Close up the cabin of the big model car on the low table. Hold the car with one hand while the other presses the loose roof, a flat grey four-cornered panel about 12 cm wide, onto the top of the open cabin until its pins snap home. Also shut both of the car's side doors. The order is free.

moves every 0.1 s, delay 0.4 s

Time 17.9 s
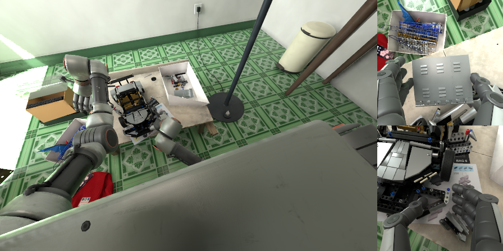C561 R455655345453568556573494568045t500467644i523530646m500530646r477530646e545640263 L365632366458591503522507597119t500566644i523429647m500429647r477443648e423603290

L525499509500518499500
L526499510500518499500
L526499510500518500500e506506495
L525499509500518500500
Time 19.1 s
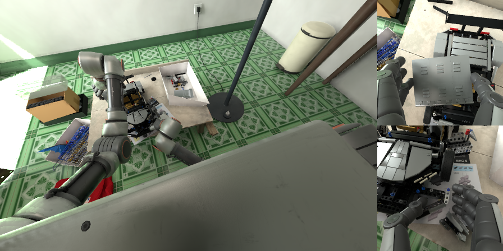C561 R455655345453568556573494568046t500467645i523530646m500530646r477530646e545640263 L397627378474591533588508548119t500566644i523429647m500429647r477443648e433610286

L512510504
hold
L500500500
hold
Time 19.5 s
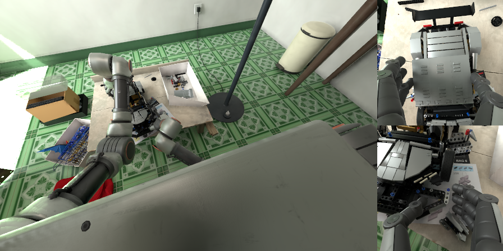C561 R455655345453568556573494568046t500467645i523530646m500530646r477530646e545640263 L408631382480591536594508532119t500566644i523429647m500429647r477443648e437611285

Rt500509500r500496501
Rt500505500r500497501
Rt500504502r500497501
Rt500504502r500496500
Rt500505502r500495500
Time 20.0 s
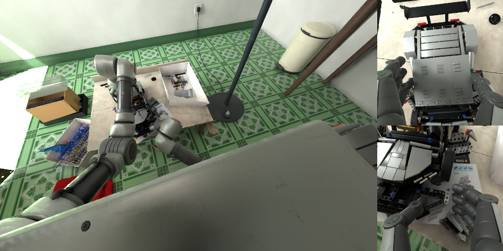C561 R455655345453568556573494568044t500468645i523530646m500530646r477530647e545640263 L409632383480591536594508533119t500566644i523429647m500429647r477443648e437611285

Rr500495500
Rt500506501r500495500
Rt500507500r500495500
Rr500495500
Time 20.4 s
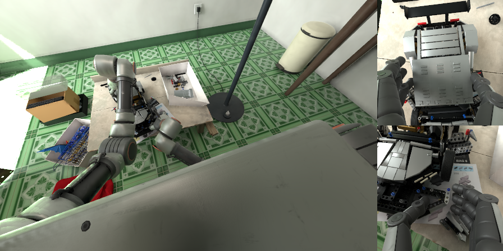C561 R455655345453568556573494568041t500472647i523530646m500530646r477525647e545640263 L409632383480591536594507533119t500566644i523429647m500429647r477443648e437611285

Rr500494499
Rr500494499
Rr500494499
Rr500494499
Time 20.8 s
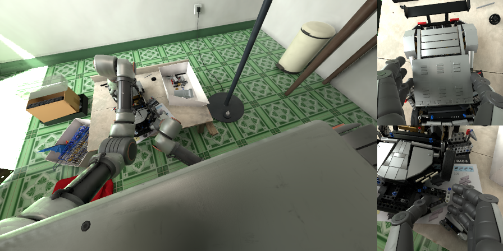C561 R455655345453568556573494568038t500475648i523530646m500530646r477519647e545640263 L409632383480591536594508533119t500566644i523429647m500429647r477443648e437611285

Rr500494499
Rr500494498
Rr500494498
Rr500494498
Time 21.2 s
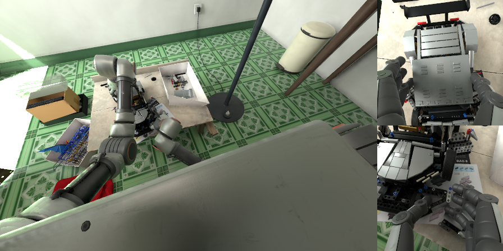C561 R455655345453568556573494568037t500475648i523530646m500530646r477513646e545640263 L409632383480591536594508533119t500566644i523429647m500429647r477443648e437611285

Rr500494498
Rr500494498
Rr500494498
hold
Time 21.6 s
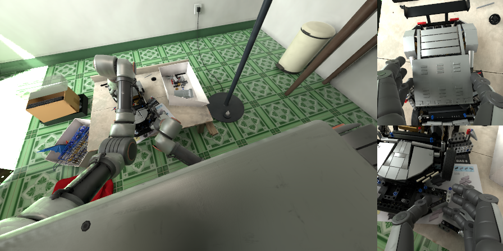C561 R455655345453568556573494568037t500475648i523530646m500530646r477509645e545640263 L409632383480591536594508533119t500566644i523429647m500429647r477443648e437611285

hold
hold
hold
L502503500
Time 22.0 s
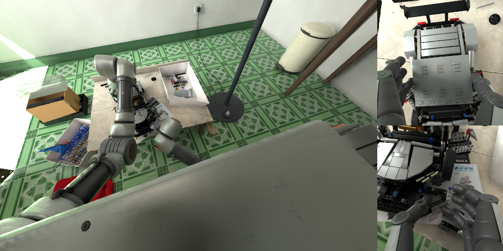C561 R455655345453568556573494568038t500475648i523530646m500530646r477508645e545640263 L409632383480591536594508533119t500566644i523429647m500429647r477443648e437611285

L504506500499500501500
L503507500
L501506500
L500505500
L500505500e496502498
L500505500
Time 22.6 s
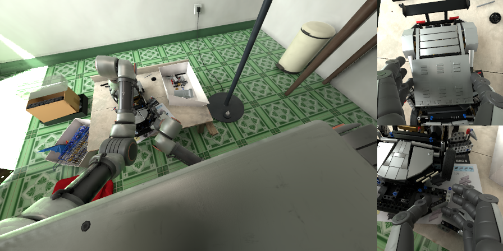C561 R455655345453568556573494568038t500475648i523530646m500530646r477508645e545640262 L410633382479591536594509533119t500566644i523429647m500429647r477443648e438611285

L500505499
L500503500
R500501500
hold
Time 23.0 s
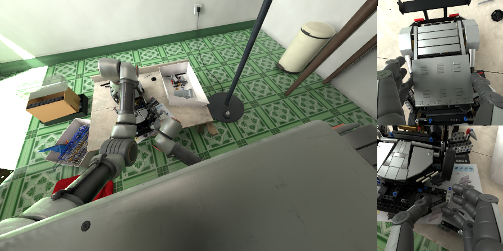C561 R455655345453568556573494568038t500475648i523530646m500530646r477508645e545640263 L410635383479591536594509533119t500566644i523429647m500429647r477443648e437612284

hold
hold
L500502500t500490502r500517501
Lt500497501r500506501
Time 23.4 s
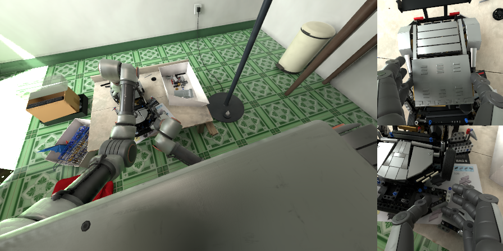C561 R455655345453568556573494568038t500475648i523530646m500530646r477508645e545640263 L410636382479591536594509533119t500566644i523429647m500429647r477443648e437612284

L500501500t500501500r500499500
L500498500t500501500i500498500m500498500r500499500
L500491500t500502500i500497500m500497500r500498500
L499484500501501501500t500502500i500497500m500497500r500498500
L495484499503504503500t500507500r500492500
L491489497506506505500t500507501r500489500
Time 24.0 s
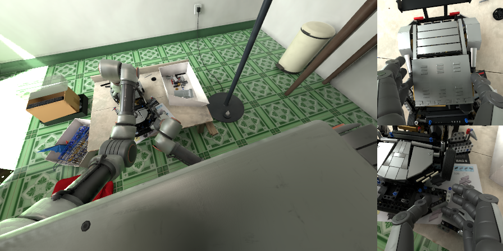C561 R455655345453568556573494568038t500475648i523530646m500530646r477508645e545640263 L410636382479591535594509533121t500567644i523429647m500429647r477442648e437612284

L488494496508508506500r500489499
L487497496509509507500
L486498496509509508500r500497499
L486497496509509508500r500498499
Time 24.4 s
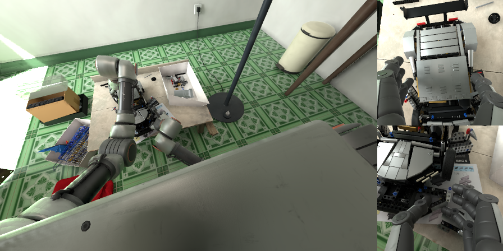C561 R455655345453568556573494568038t500475648i523530646m500530646r477508645e545640263 L409631382478590538595510530126t500571644i523426646m500426646r477438648e437612284

L486497496509509508500
L486498496509509507500
L486498496509509507500
L487498496509508507500e482512478
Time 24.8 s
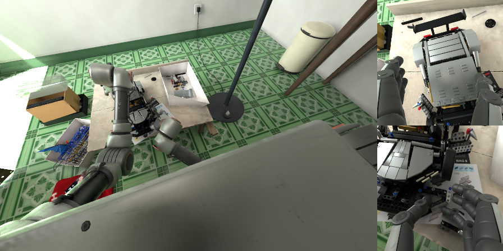C561 R455655345453568556573494568038t500475648i523530646m500530646r477508645e545640262 L403628381475580554597518518126t500576644i523425646m500425646r477427647e431621274

L489500497508507507500e484510480
L490502497506506505500
L494507498504504503500
L497512499
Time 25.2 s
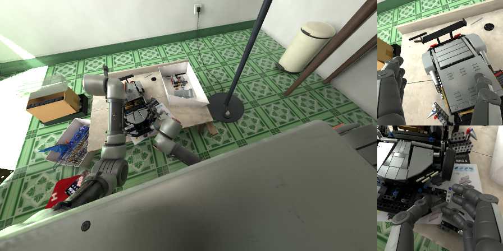C561 R455655345453568556573494568038t500475648i523530646m500530646r477508645e545640263 L396627379474569567596528508126t500576644i523425646m500425646r477426647e425626265

L498514499
L498519498
Rr500494498 L498523498t500499501
L498526499
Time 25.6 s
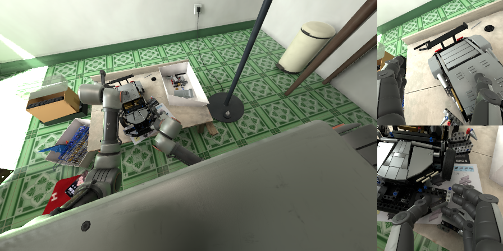C561 R455655345453568556573494568038t500475648i523530646m500530646r477508645e545640263 L393628378475562574594533504126t500576644i523425646m500425646r477426647e421629260

Rr500493497 L498525499
hold
hold
L499523500
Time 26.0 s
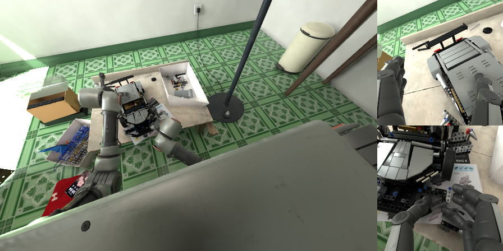C561 R455655346453568556573494568038t500475648i523530646m500530646r477507645e545640263 L393629378478561577596529505126t500576645i523425646m500425646r477426647e421630259

Rt500503499r500498499
Rt500501500r500499500 L499519500
R499500501t500499500r500501500 L499516500
R499499501t500499500i500502500m500502500 L500512500
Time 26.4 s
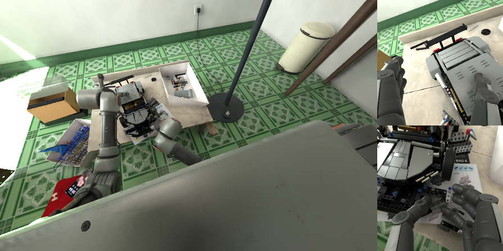C560 R455655346453568557573494568038t500475649i523530646m500530646r477507646e545640263 L392630378480561577597525505126t500575645i523425646m500425646r477426647e421630259

R500499501t500498500i500503500m500503500r500502500 L500510499496499508500
R500498501t500497500i500504500m500504500r500503500 L500510499t500501499
R500495501t500494498i500506500m500506500r500509500
R499483500502497499500t500487496i500511500m500511500r500519500
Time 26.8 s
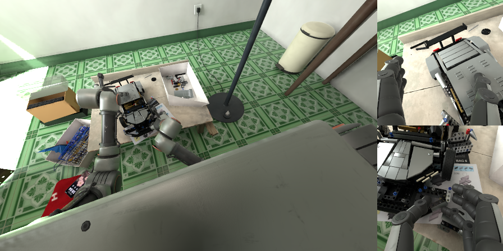C561 R455655345453568556573494568039t500474649i523531646m500531646r477508646e545640263 L393629378480561576596527504126t500575645i523425646m500425646r477426647e422630259

R499469501504494498500t500483495i500515500m500515500r500527500
R500467504505492496500t500485497i500518500m500518500r500527500e502499521 L499511499
R501471509507489495500t500486499i500518500m500518500r500526500 Lt500501500
R501480515509487495500t500486500i500518500m500518500r500520500
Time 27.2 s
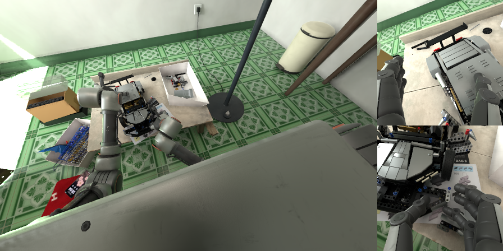C561 R455651345452567556572493569051t500468647i523537646m500537646r477516646e545640264 L393629378478561576596528505126t500575645i523425646m500425646r477426647e422630260

R502490520509486495500t500490500i500511500m500511500
R502494521509485494500t500494500i500504500m500504500r500506500
R502494521509485494500i500498500m500498500 Lt500499500
R501494521509485495500i500496500m500496500
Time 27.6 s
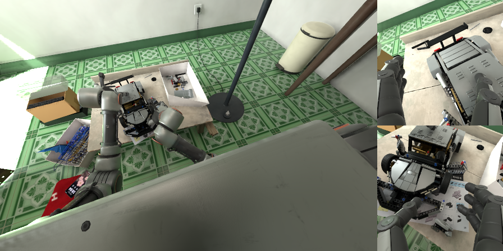C561 R455638349448564556559480578090t500451645i523559647m500559647r477547646e547640274 L393629378478561576596528505126t500577644i523425646m500425646r477426647e422630259

R502495522510485495500i500496500m500496500
R502495522510485495500i500496500m500496500
R502494522509486494500i500495500m500495500 Lt500499501
R502494521509486494500i500495500m500495500e519484534
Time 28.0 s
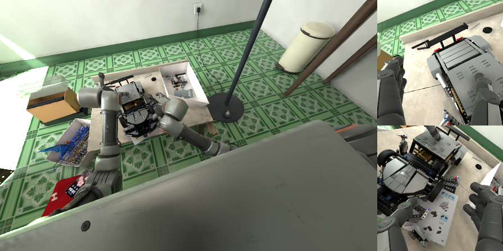C561 R456635358441562552538464585097t500446645i523562647m500562647r477553646e555637289 L393629378478562576596528505126t500576644i523425646m500425646r477426647e422630259

R502495521509485495500i500495500m500495500
R501496521509485495500
R500498520508487495500
R497509520505492497500 Lt500499501
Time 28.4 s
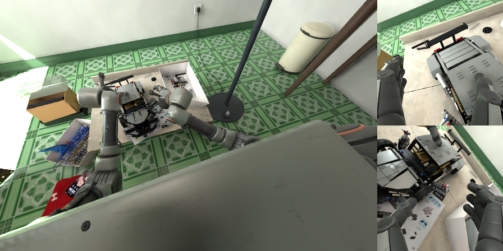C561 R456632367435559548516449584093t500446645i523556647m500556647r477553646e563631303 L393629378478562576596528505126t500576645i523425646m500425646r477426647e422630259

R492521520502496499500
R490526519
R491524516
R494514509
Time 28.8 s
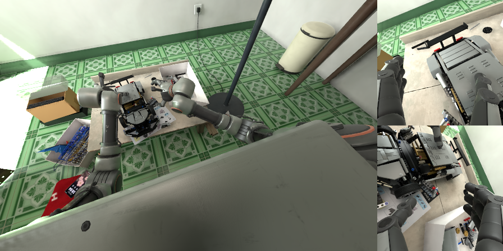C561 R456632376431558543497439579090t500445645i523553647m500553647r477553646e567625314 L393629378478562576596528505126t500576645i523425646m500425646r477426647e422630259

Lt500499500
R500502500
Lt500498499
hold
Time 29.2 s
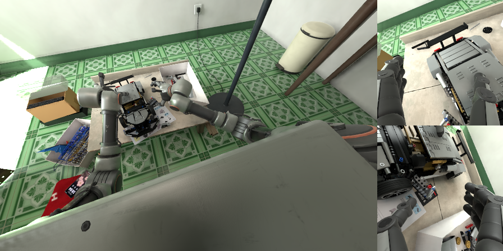C561 R452640383430558542496438579090t500445645i523553647m500553647r477553646e564624314 L393629378478562576596528505126t500576646i523425646m500425646r477426647e422630259

hold
R500503501
R499503501
Lt500498501
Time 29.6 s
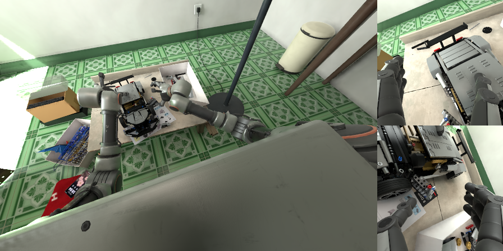C561 R452640383430558542496438579090t500445645i523553647m500553647r477553646e564624314 L393629378478562576596528504126t500576644i523425646m500425646r477426647e422630259

Lt500498502
hold
hold
R494504505
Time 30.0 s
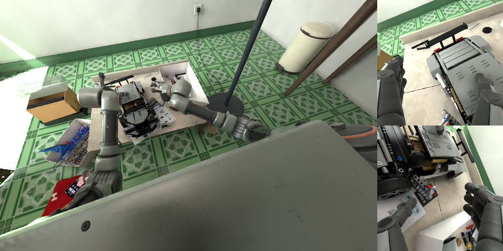C561 R452641383430558542496438579090t500445645i523553647m500553647r477553646e563624314 L393629378478562576596528505126t500576644i523425646m500425646r477426647e422630259

R488505510
R486504512
R486503513
R486502513
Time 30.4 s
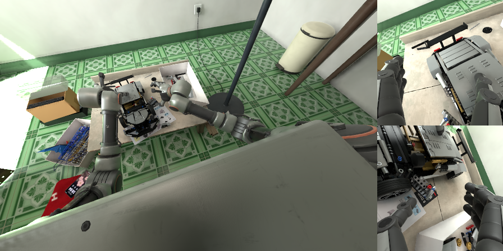C561 R452641383430558542496438579090t500445645i523553647m500553647r477553646e563624314 L393629378478562576596528505126t500576645i523425646m500425646r477426647e422630259

R486502511 Lt500498501
R486502509
R485502506
R488502503
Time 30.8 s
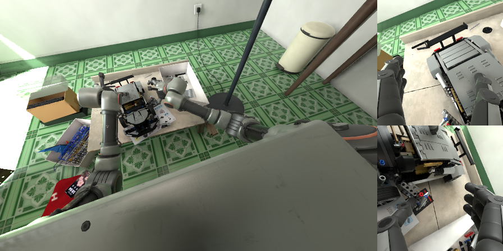C561 R445642389430558542496438579090t500445645i523553647m500553647r477553646e555622318 L393629378478562576596528505126t500576645i523425646m500425646r477426647e422630259

R490502501
R493502501
R494501500
R494501500
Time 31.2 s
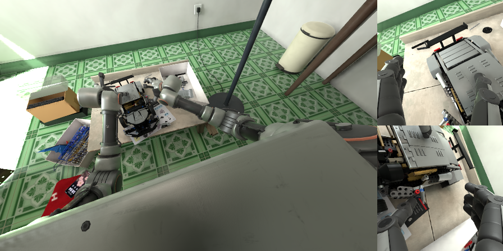C561 R440642392430558542496438579090t500445645i523553647m500553647r477553646e550620319 L393629378478562576596528505126t500576645i523425646m500425646r477426647e422630259

R495502500
R497502499
hold
hold
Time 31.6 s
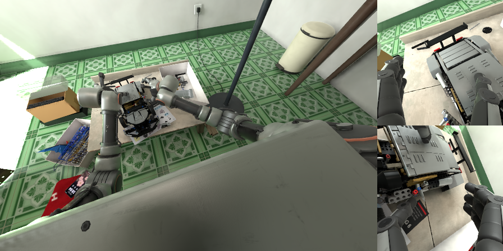C561 R436642392430558542496438579090t500445645i523553647m500553647r477553646e546619319 L393629378478562576596528505126t500576645i523425646m500425646r477426647e422630259

L500497500498500505500
Rt500499500 L499484499498502506500
L495480493499507509500t500499500e482498497
Rt500498500 L490488485500512510500t500501500
Rt500498500 L487496482500515510500
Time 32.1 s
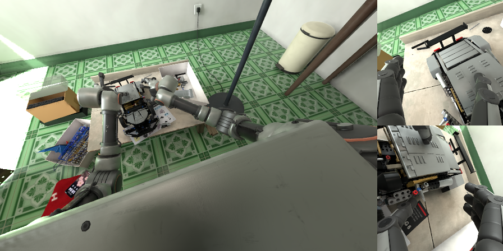C561 R436642391431559542495438578089t500446645i523553647m500553647r477553646e546619319 L393629378478562575596528504126t500575645i523425646m500425646r477426647e422630260

L486498481500516510500
L486499481500516509500
Rt500498500 L486498481500516509500
L487498482500516509500
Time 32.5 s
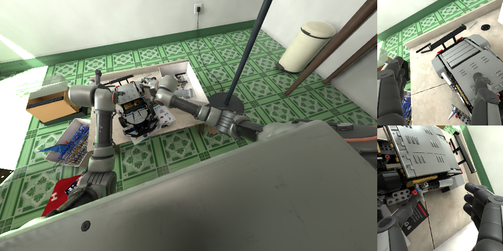C561 R436642391431559542495438578089t500446645i523553647m500553647r477553646e546619319 L390623373481560578591540492126t500575645i523425646m500425646r477426647e412630254

L487499482500516509500
L487499482500516508500
Rt500497500 L488501483500514507500
L492513489500509505500
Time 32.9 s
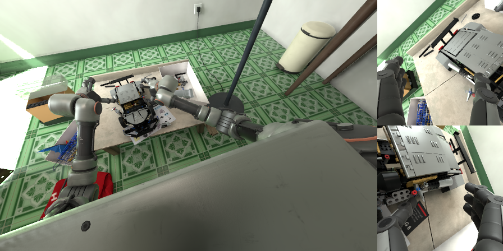C561 R436642391431559542495438578090t500446645i523553647m500553647r477553646e546619319 L385622366490558581582551474126t500576645i523426646m500426646r477426647e401629245

L496528495500504502500
L499534499
L501532501
L503523506
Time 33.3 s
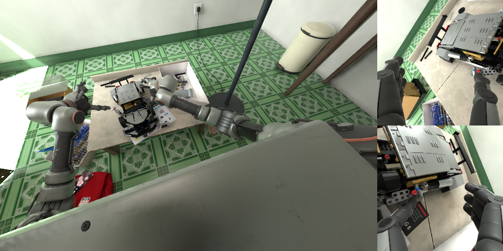C561 R436642391431559542495438578090t500446645i523553647m500553647r477553646e546619319 L379622358501557582565562456126t500576645i523426646m500425646r477426647e387625232

L506514511
L508507514
L508503515
L507501514
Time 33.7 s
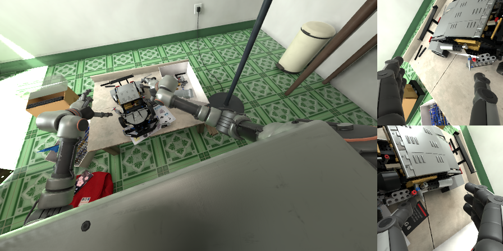C561 R436642391431559542495438578090t500445645i523553647m500553647r477553646e546619319 L379636357503557582563562454126t500576645i523426646m500426646r477426647e390628230

L505501511t500500499
L504500508
L504500505
L503500504
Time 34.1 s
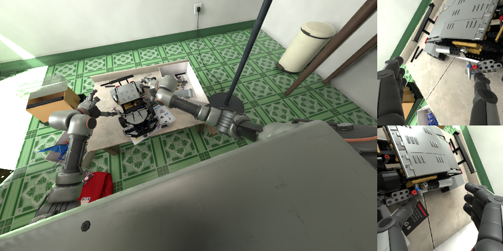C561 R436642391431559542495438578090t500445645i523553647m500553647r477553646e546619319 L382638364503557582563562454126t500576645i523426646m500426646r477426647e393628236

L503500504
hold
hold
R509496503500501500500t500494500i500503500m500503500r500503501 L492496495t500501500
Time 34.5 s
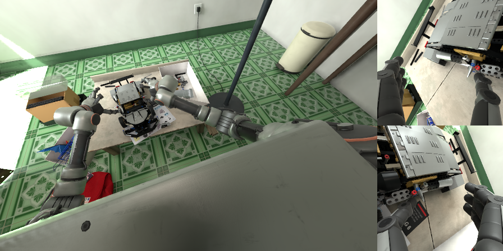C561 R436642391431559542495438578090t500445645i523553647m500553647r477553646e546619319 L384638367503558582563562454126t500575645i523426646m500426646r477426647e395628238

R519491506500502501500t500487499i500508500m500508500r500509500e518498505 L484491489500500499500
R524481500498503502500t500485499i500514500m500514500r500513500e523500504 L486480481500499497500
R523470490495504503500t500486500i500515500m500515500r500516500 L494470475500497495500
R522463483494504503500t500489500r500510500 L500463472499495493500t500499500
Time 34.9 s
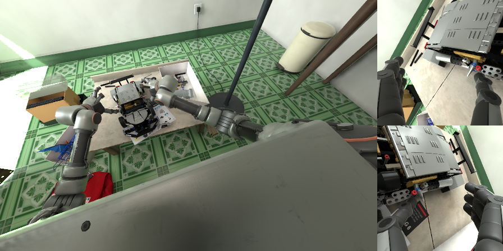C561 R436642391431559542495438578090t500446645i523553647m500553647r477553646e546619319 L385638367503558582563562454126t500575645i523426646m500426646r477426647e395628239

R521461481494505503500i500507500m500507500r500507500 L504461472499495493500
R519464482494505503500 L505465474500496494500
R515471485495504503500i500502500m500502500 L504472479500496495500
R509484491 L502484489499498497500
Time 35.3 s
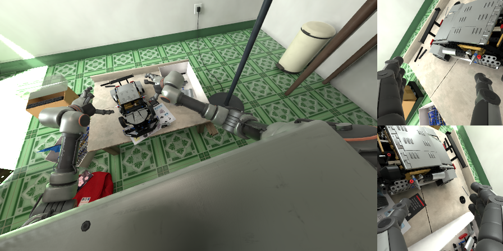C561 R445634390431558543500441580118t500431645i523567647m500567647r477567647e555620320 L380630360503557582567560455126t500576644i523426646m500426646r477426647e390627233

L501495497
hold
hold
hold
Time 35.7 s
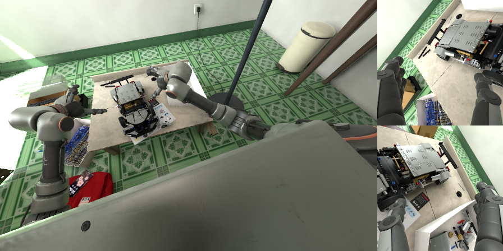C561 R454618383431558543509448585126t500425645i523574647m500574647r477574647e561621319 L382614348503557582575553461126t500575645i523426646m500426646r477426647e388626229

hold
R500499500
hold
hold
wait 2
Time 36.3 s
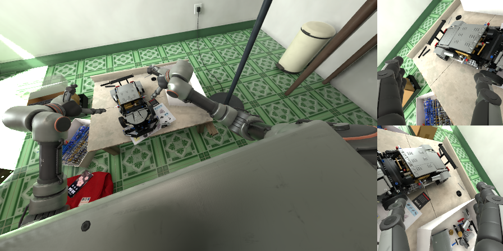C561 R454617382431559543509448585126t500424645i523574647m500574647r477574647e561621319 L382614348503558581575552460126t500575645i523426646m500426646r477426647e388626229

hold
hold
hold
hold
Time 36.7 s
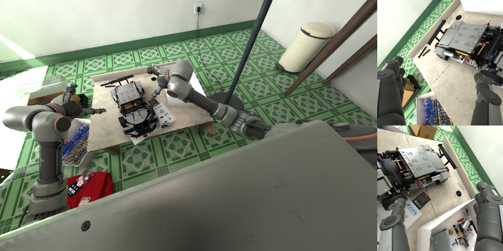C561 R454617382431559543509448585126t500424645i523574647m500574647r477574647e561621319 L382614348503558581575552460126t500575645i523426646m500426646r477426647e387626229

hold
hold
hold
hold
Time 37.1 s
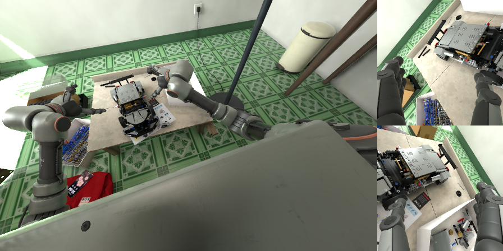C561 R454617382431559543509448585126t500424645i523574647m500574647r477574647e561621319 L382614348503558581575552460126t500575645i523426646m500426646r477426647e387626229

done
